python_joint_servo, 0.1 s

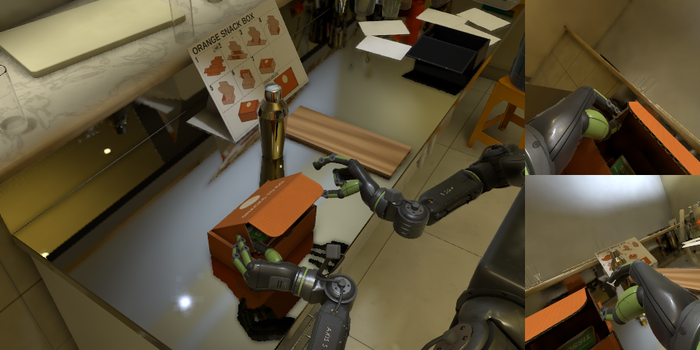R joints 31 46 -71 126 -48 -79 150, 489 -144 141, 86 43 -27, 51 -75 42, 50, tips 15 14 125, 24 79 126, 6 80 126, -10 40 66, -22 39 59. L joints 31 26 -73 106 -57 -87 168, 523 93 113, 94 -34 -5, -34 -92 -20, 0, tips 17 -37 124, 25 -53 127, 6 -50 125, -10 -43 56, -22 -42 51. Torso joints 388. Base. Camera 74 590 911, 46 -58 -67, -79 -62 -1
right.servo_j([0.545, 0.799, -1.244, 2.195, -0.846, -1.375, 2.610])
right.gripper.move(0.050)
right.move_thumb(0.015, 0.014, 0.125)
right.move_index(0.024, 0.079, 0.126)
right.move_middle(0.006, 0.080, 0.126)
right.move_ring(-0.010, 0.040, 0.066)
right.move_little(-0.022, 0.039, 0.059)
left.servo_j([0.547, 0.450, -1.267, 1.852, -0.995, -1.526, 2.929])
left.gripper.move(0.000)
left.move_thumb(0.017, -0.037, 0.124)
left.move_index(0.025, -0.053, 0.127)
left.move_middle(0.006, -0.050, 0.125)
left.move_ring(-0.010, -0.043, 0.056)
left.move_little(-0.022, -0.042, 0.051)
torso.move(0.388)
base.move(0.000, 0.000, 0.000)

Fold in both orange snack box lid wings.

right.servo_j([0.602, 0.902, -1.241, 2.251, -0.736, -1.276, 2.496])
right.move_thumb(0.015, 0.015, 0.125)
right.move_little(-0.021, 0.039, 0.060)
left.servo_j([0.545, 0.454, -1.267, 1.852, -0.979, -1.524, 2.918])
left.move_thumb(0.018, -0.058, 0.116)
left.move_index(0.021, -0.039, 0.121)
left.move_middle(0.005, -0.042, 0.120)
left.move_little(-0.021, -0.041, 0.052)
